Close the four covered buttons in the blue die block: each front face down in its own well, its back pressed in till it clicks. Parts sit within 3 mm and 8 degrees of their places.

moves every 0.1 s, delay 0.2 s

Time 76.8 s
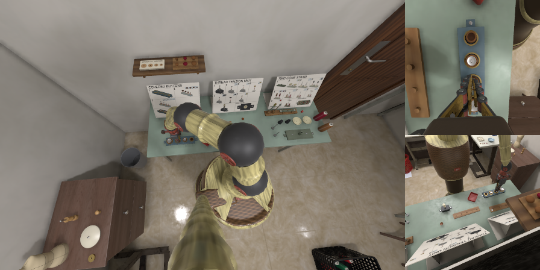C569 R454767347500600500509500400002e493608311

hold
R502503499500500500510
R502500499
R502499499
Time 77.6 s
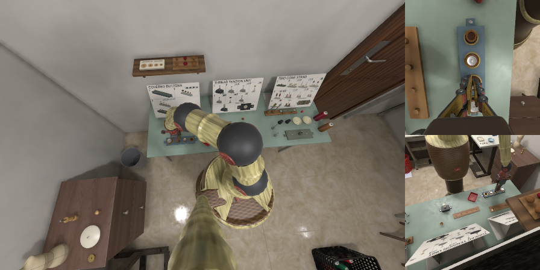C569 R455768346500600500509500400010e494607311

hold
R504491502500497500500
R507483507500494500506
R513481519501490500500
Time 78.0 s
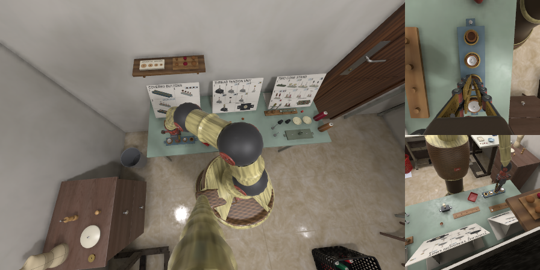C569 R455768346500600500509500400015e494607311

R521487529500487500500
R527493540500485500500
R530497546500484500500
R531499548500483499500
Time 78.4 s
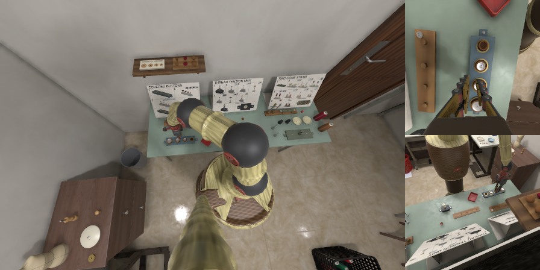C569 R461762356500600500524500403016e500603317

R531498547501483499500
R531498547501483500500
R531497546501483500500
R528498543501485500500
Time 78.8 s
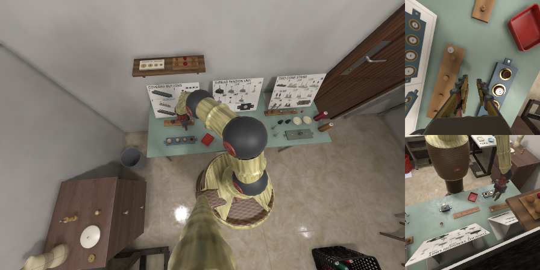C569 R473762375500600499547500412022e508606327

R524499536501487499500
R516503524501490499500
R509506512501494499500
R504504504501497500500
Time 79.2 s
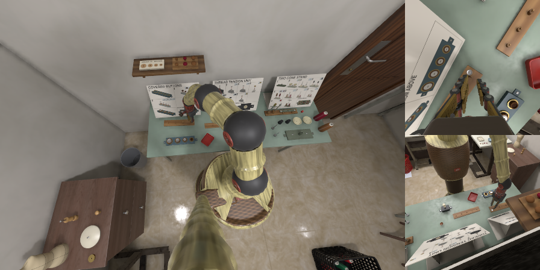C569 R484762392500600499565499424022e513610334

hold
hold
hold
R501499499
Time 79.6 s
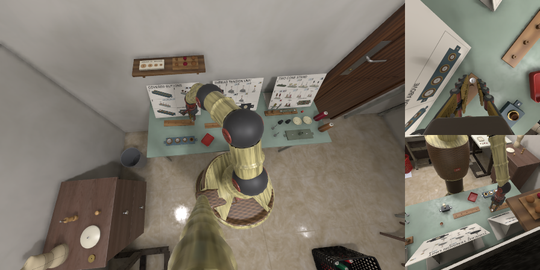C569 R485764394500600500568500427022e513612335

hold
hold
hold
R501504500500500500492
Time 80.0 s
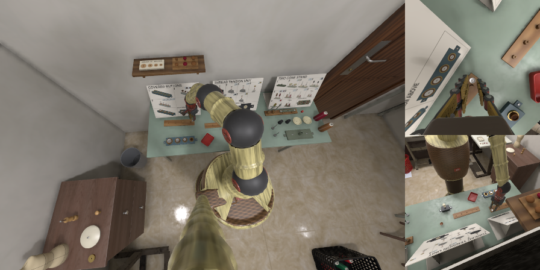C569 R485764394500600500568500426022e513612335

R501511500
R501513500
R500510501
R501505500501500500480
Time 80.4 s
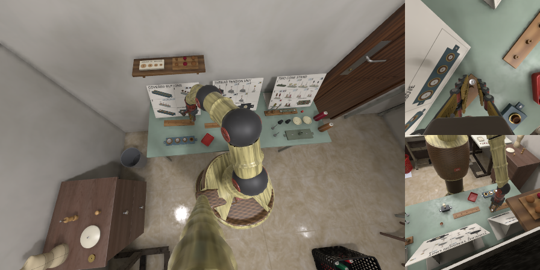C569 R485769395500600499568499426020e513616337

hold
R501498499
hold
hold
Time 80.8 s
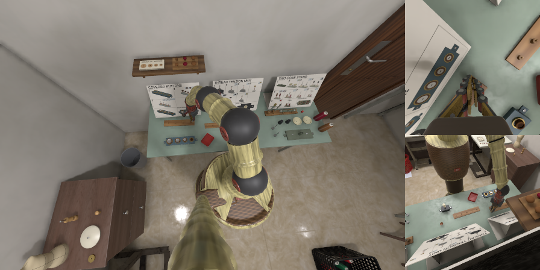C569 R485770395500600500568500426002e513617337

R501491498500503501500e502500497
R501482493500507501500
R501476483500510500500
R501476471500513500500
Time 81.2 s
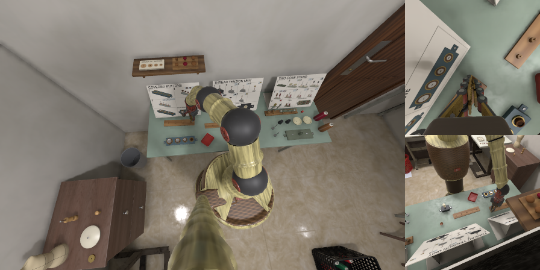C569 R485767393500600500564500423001e514614334

R501484461500515500500
R500493454499517500500
R500499451499517499500
R501499452499517500500
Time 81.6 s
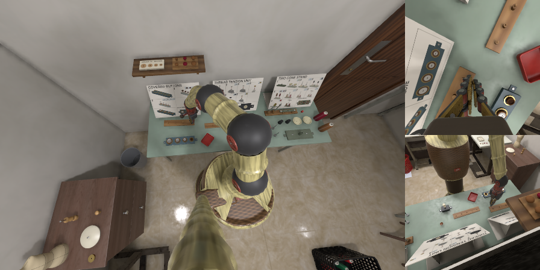C569 R485761379500600501547501412001e513604327

R501499451499517500500e497492479
R501499451499517500500
R501499456499515500500
R501500464499512501500
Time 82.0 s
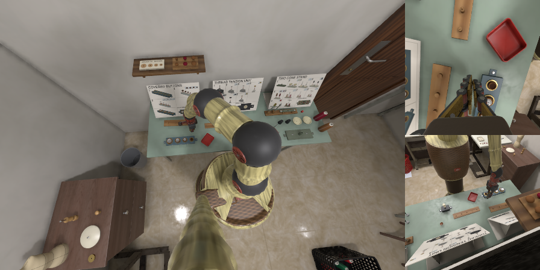C569 R485761359501600501523500403001e512599317

R501503477499509501500
R501505488500506500500
R501504495
hold
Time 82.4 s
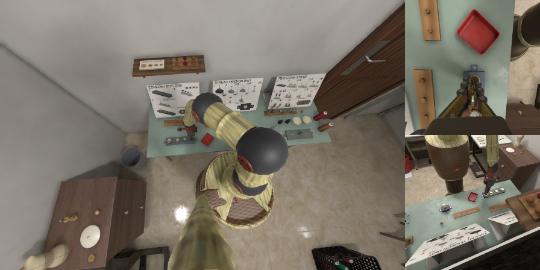C569 R485763349500600500509500400001e510598314

R501498499
hold
hold
hold
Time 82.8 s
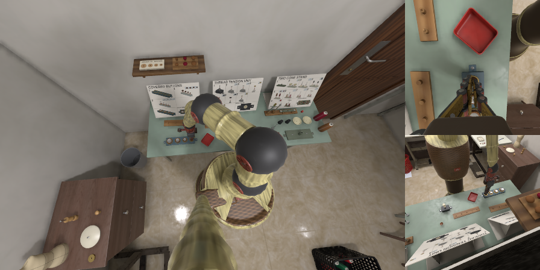C569 R485763348500600500509500400001e510598313

hold
R501503499
R501507498
R501509498
R501509499
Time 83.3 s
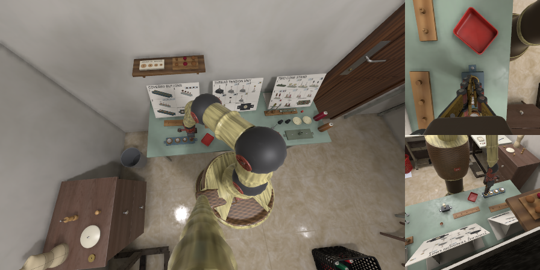C569 R485765348501600500509500400001e509600314

R501509500
R502511499
Re493509512
R501508499
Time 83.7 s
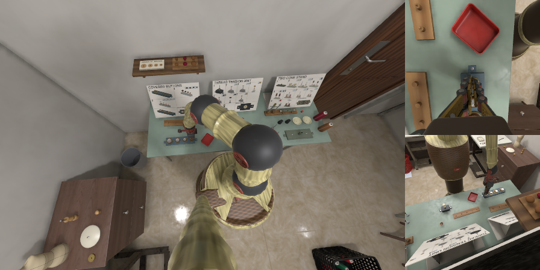C569 R484768349500600500509500400002e508602316

Re495504508
R501506499500500500500
hold
hold
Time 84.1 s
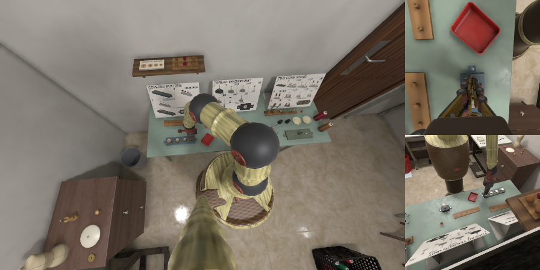C569 R484768349500600500509500400001e507602318

R502503499500500500510
R502500499
R502499499
hold
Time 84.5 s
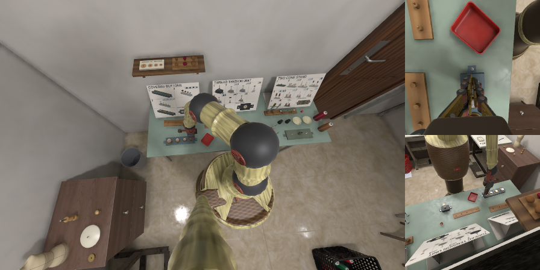C569 R485768349500600499509499400001e508602317

hold
hold
hold
hold
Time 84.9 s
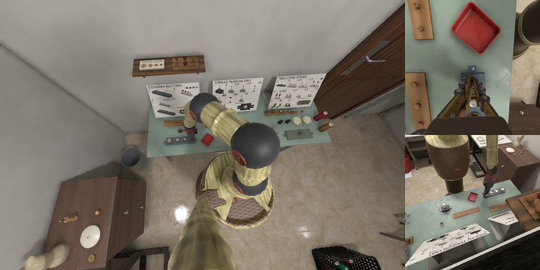C569 R485768349500600500509500400015e508601317

R501492498500500500540
R501482498500500500540
R498467497501500500540
R495458494500500500540
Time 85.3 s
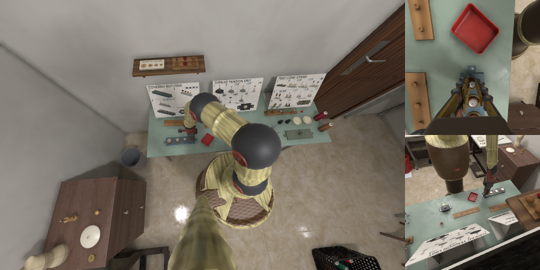C569 R485765348500600500509500400026e509598315

R487455490500500500540
R481457486500500499540
R478464484500500499540
R479472485499500500540
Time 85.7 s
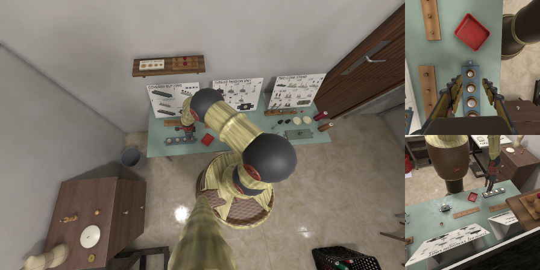C569 R480748345500600501509501400061e509584308

R485481489499500500540
R491487493499500500540
R497494495499500500540
R499496498499500501535
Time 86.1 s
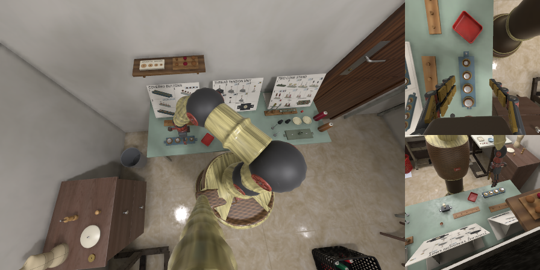C569 R473739340501600501509501400097e509578303

hold
hold
hold
hold
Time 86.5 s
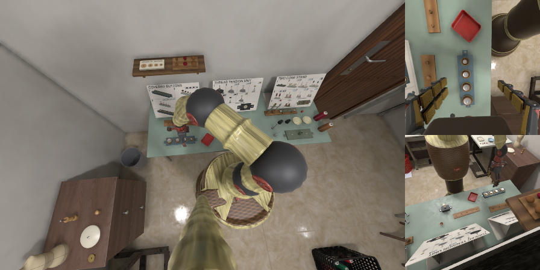C569 R473739340500600500509500400131e509578302

hold
hold
hold
hold
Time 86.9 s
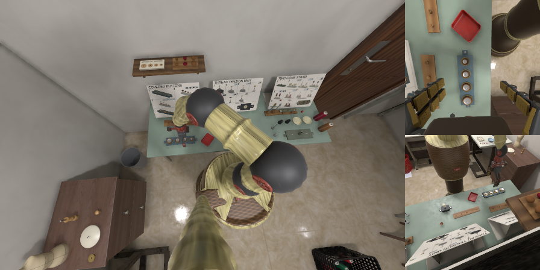C569 R473739340500600500509500400132e509578302

hold
hold
hold
hold
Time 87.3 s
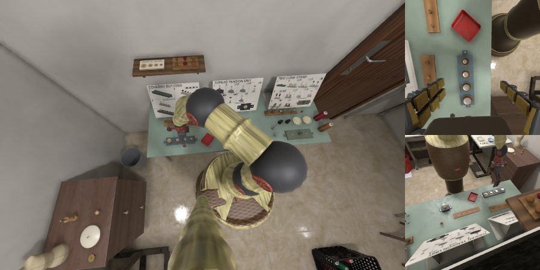C569 R473739340500600500509500400132e509578302

done
